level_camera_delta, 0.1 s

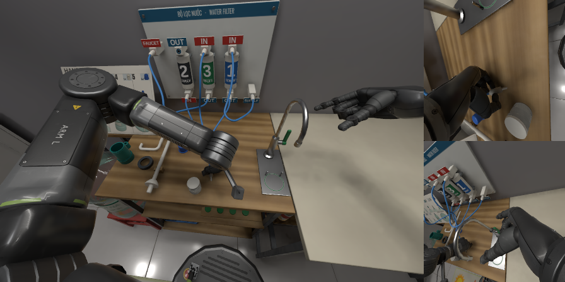R 280 238 278, -86 52 -3, 14 28 95, 72, tips 15 -12 123, 15 106 124, 6 44 74, -10 40 66, -21 39 60. L -36 464 256, -61 79 8, -69 -47 -56, 3, tips 17 -33 106, 19 -58 108, 7 -43 74, -10 -41 66, -22 -40 59. Base. Head 18 39. Camera 482, -4 75 66, 100 6 0

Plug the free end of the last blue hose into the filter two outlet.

R500500500500500500499t500500500i500500500m500500500r500500500l500500500 L502494498500500500497t501491496i501509495m500500497r500500497l501500497 B500500500
